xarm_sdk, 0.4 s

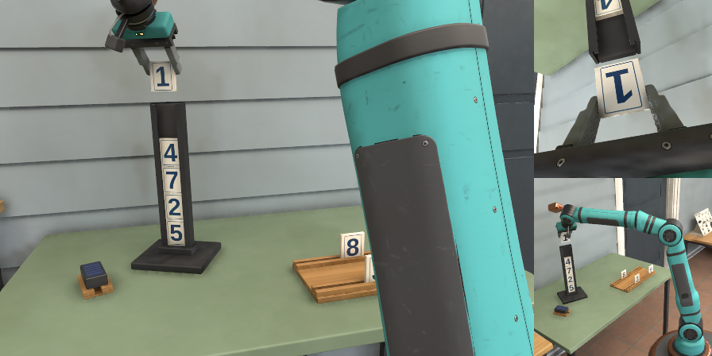R 807 269 444, 65 -25 -72, 36 93 0, 55. Camera -139 213 413, 96 -17 -23, -18 -98 -2
arm.set_servo_cartesian([807.5, 268.9, 444.2, -180.0, 43.8, 158.8])
arm.set_gripper_position(426)

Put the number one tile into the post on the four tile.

arm.set_servo_cartesian([816.1, 265.8, 430.9, -180.2, 44.2, 158.6])
arm.set_gripper_position(349)
